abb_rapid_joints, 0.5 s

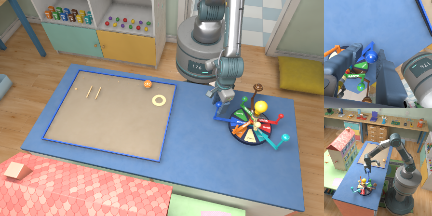R joints -13 27 110 -1 47 -107, 502 105 135, -7 -3 -100, -86 -50 8, 40. Torso joints 120. Base. Camera 1154 13 1009, -54 -14 -83, -22 97 -1
MoveAbsJ [-12.5,27.3,110.1,-1.0,47.1,-106.9], vmax, fine, tool0;
g_MoveTo 39.9;
Set_torso [120.4];
Set_base [0.0,0.0,0.0];

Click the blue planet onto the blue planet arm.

MoveAbsJ [-12.5,26.8,110.3,-1.0,47.5,-106.9], vmax, fine, tool0;
Set_base [-0.1,0.2,0.0];
